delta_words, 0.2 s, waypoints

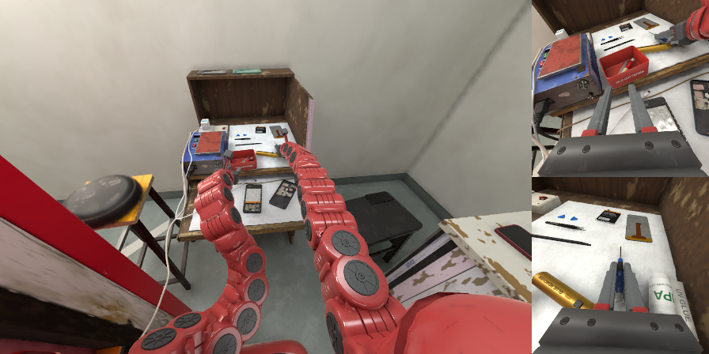R 66 521 808, -21 45 87, 97 0 24, 12. L -128 463 550, 5 47 88, 99 12 -12, 30. Camera 586, 0 68 74, 100 0 0

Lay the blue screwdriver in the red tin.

R right 0 tipaway 0 close 3 L right 1 cw 1
